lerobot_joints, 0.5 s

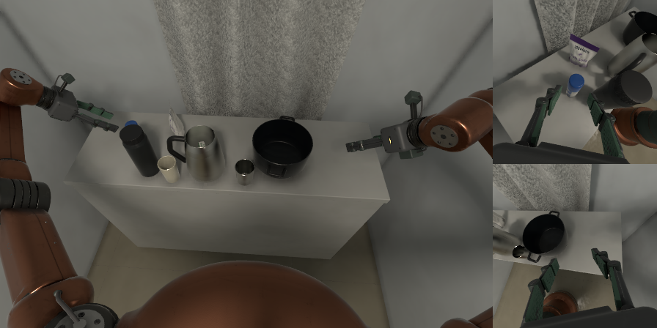R joints 48 81 -21 110 -94 79 18, 564 -302 292, 53 20 -82, 36 -93 0, 79. L joints 58 61 -18 28 -89 92 -82, 699 536 192, 34 -49 -80, -82 -57 0, 62. Torso joints 473. Camera 75 4 848, 58 4 -81, 6 -100 0
{"right_j1.pos": 48.0, "right_j2.pos": 80.6, "right_j3.pos": -20.7, "right_j4.pos": 110.0, "right_j5.pos": -94.5, "right_j6.pos": 79.4, "right_j7.pos": 18.1, "right_grip.pos": 57, "left_j1.pos": 58.2, "left_j2.pos": 61.3, "left_j3.pos": -18.4, "left_j4.pos": 28.0, "left_j5.pos": -89.5, "left_j6.pos": 92.1, "left_j7.pos": -81.9, "left_grip.pos": 45, "t1.pos": 473.0}

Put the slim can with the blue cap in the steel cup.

{"right_j1.pos": 44.8, "right_j2.pos": 82.9, "right_j3.pos": -18.7, "right_j4.pos": 109.7, "right_j5.pos": -92.9, "right_j6.pos": 77.2, "right_j7.pos": 15.6, "right_grip.pos": 100, "left_j1.pos": 58.1, "left_j2.pos": 61.3, "left_j3.pos": -18.4, "left_j4.pos": 28.2, "left_j5.pos": -89.5, "left_j6.pos": 92.0, "left_j7.pos": -81.8, "left_grip.pos": 45, "t1.pos": 472.9}
